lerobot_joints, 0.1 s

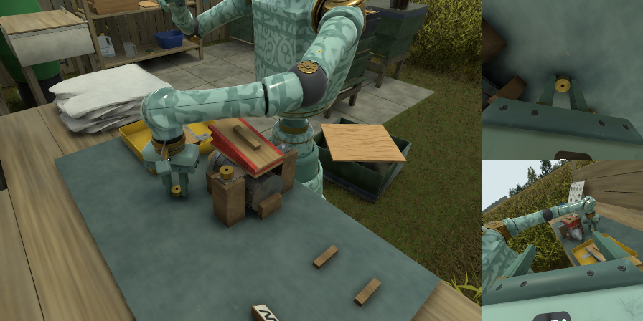R joints 55 36 -22 124 -96 77 -33, 402 -58 1236, 5 98 -21, 99 -8 -13, 110. L joints 78 40 -72 60 -138 105 39, 594 360 918, 1 -1 -100, 81 -58 1, 26. Torso joints 341. Base. Camera 683 891 1397, -35 -71 -61, -90 44 0
{"right_j1.pos": 54.8, "right_j2.pos": 36.1, "right_j3.pos": -21.7, "right_j4.pos": 123.6, "right_j5.pos": -96.1, "right_j6.pos": 77.1, "right_j7.pos": -32.5, "right_grip.pos": 100, "left_j1.pos": 78.0, "left_j2.pos": 40.1, "left_j3.pos": -72.1, "left_j4.pos": 59.6, "left_j5.pos": -137.9, "left_j6.pos": 104.9, "left_j7.pos": 38.8, "left_grip.pos": 24, "t1.pos": 340.8, "forward.pos": 0.0, "left.pos": 0.0, "turn_left.pos": 0.0}

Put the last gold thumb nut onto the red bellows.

{"right_j1.pos": 54.8, "right_j2.pos": 36.1, "right_j3.pos": -21.7, "right_j4.pos": 123.6, "right_j5.pos": -96.1, "right_j6.pos": 77.1, "right_j7.pos": -32.5, "right_grip.pos": 100, "left_j1.pos": 78.1, "left_j2.pos": 40.0, "left_j3.pos": -72.1, "left_j4.pos": 59.0, "left_j5.pos": -137.8, "left_j6.pos": 104.9, "left_j7.pos": 38.5, "left_grip.pos": 15, "t1.pos": 340.8, "forward.pos": -0.1, "left.pos": 0.0, "turn_left.pos": 0.0}
